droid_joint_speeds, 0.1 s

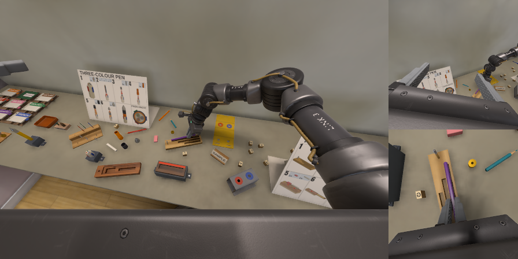R joints 85 4 -114 76 -47 12 -116, 529 31 51, -9 36 -93, 98 20 -2, 9. L joints 73 109 -43 131 -29 17 -84, 424 417 533, 82 -51 -25, -57 -78 -25, 110. Torso joints 773. Base. Head 0 54. Camera 123 0 659, 59 0 -81, 0 -100 0

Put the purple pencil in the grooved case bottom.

[-0.08, -0.06, -0.05, -0.14, 0.03, 0.04, -0.06, 0.94, 0.00, 0.00, 0.00, 0.00, 0.00, 0.00, 0.00, 0.00, 0.000, 0.000, 0.000, 0.00, 0.00, 0.00]
